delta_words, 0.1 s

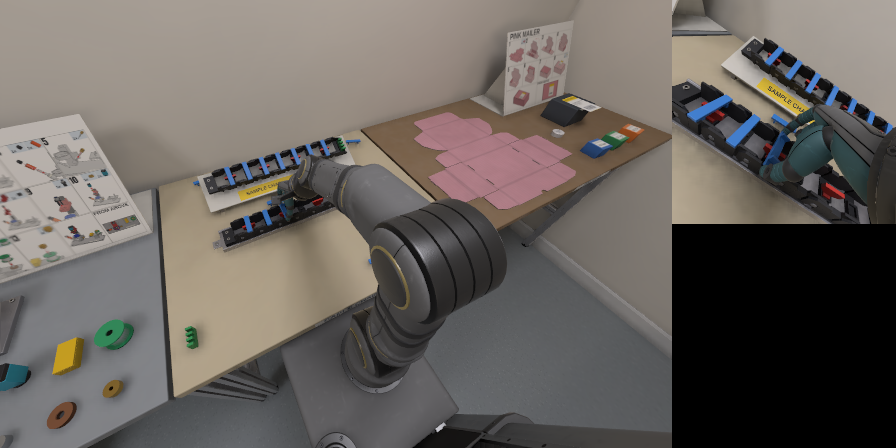R -141 482 434, -25 96 -12, -45 -1 89, 35, tips 13 7 104, 13 70 105, 6 38 52. Base. Head -27 52. Camera 1375, 0 78 62, 100 0 0

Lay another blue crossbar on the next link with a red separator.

R right 0 close 15t501512499i501488499m500500500 B500500500
